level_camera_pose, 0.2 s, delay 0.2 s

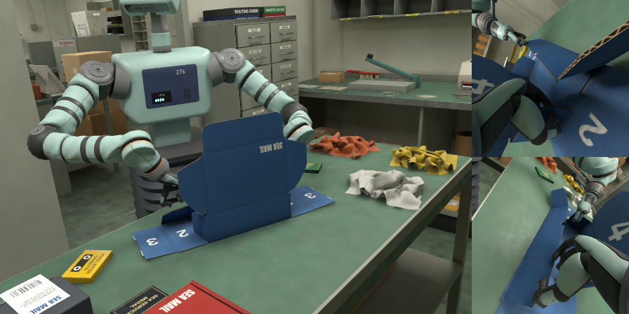R -180 453 964, -8 100 5, 96 6 26, 25, tips 13 13 90, 13 66 92, 5 37 63. L 82 484 1018, 12 96 -24, 91 -1 42, 0, tips 13 -27 90, 17 -39 89, 5 -40 54. Base. Camera 510, -2 32 95, 100 7 0
R455613491492600505596506526025t500500500i500500500m500500500 L521621505512596476591499542000t500500500i500500500m500500500 B500500500

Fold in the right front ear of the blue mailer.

R448614480503600496600497506025t500499500i500499500 L521624505511597477591500542000t505478488i503514490m500502501
